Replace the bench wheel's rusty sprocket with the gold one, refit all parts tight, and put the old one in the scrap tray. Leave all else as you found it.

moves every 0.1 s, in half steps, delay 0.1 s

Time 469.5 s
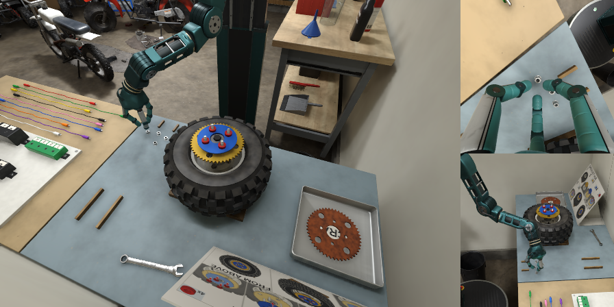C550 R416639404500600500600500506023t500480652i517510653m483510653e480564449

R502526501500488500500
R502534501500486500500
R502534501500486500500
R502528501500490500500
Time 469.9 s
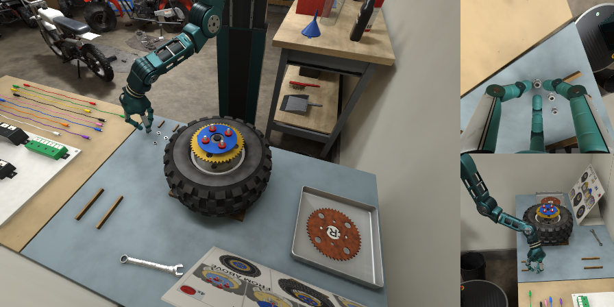C550 R416645404500600500599500515023t500480652i517510653m483510653e479564449

R503520500
R501512498
R498506499
hold
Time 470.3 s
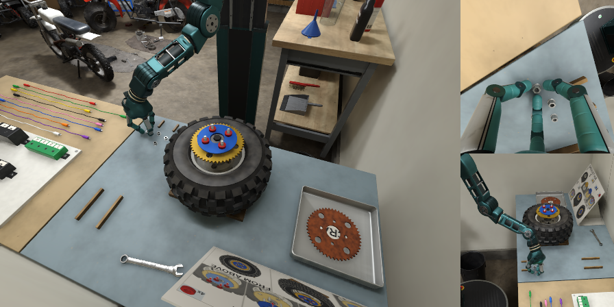C550 R417649404500600500598499518023t500480652i517510653m483510653e477563448

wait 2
Rt500504500i496497500m505497500
hold
Rt500504501i495497500m505497500
Rt500504501i495497500m505497500
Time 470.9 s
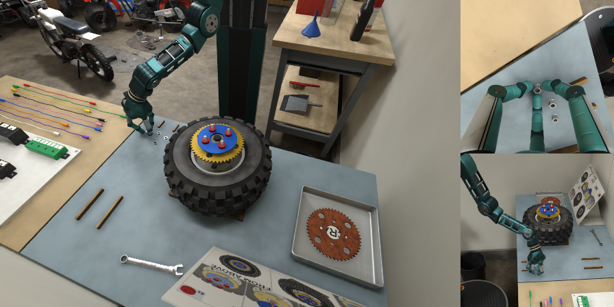C550 R416649404500600500598500517017t500483652i515509653m486508653e477563448

Rt500505500i495497500m505497500
R502502501t500506500i495497500m505497500
Rt500504498i496498497m504497497
R502504501500500500500t500506496i492495494m509495494
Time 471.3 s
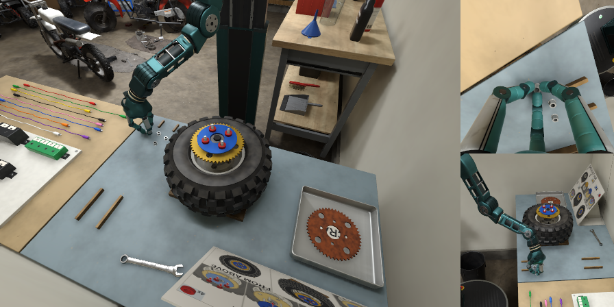C550 R416649404500600500598500517010t500486654i512507654m489506654e477563448

Rt500509494i488493492m512493492
hold
hold
hold
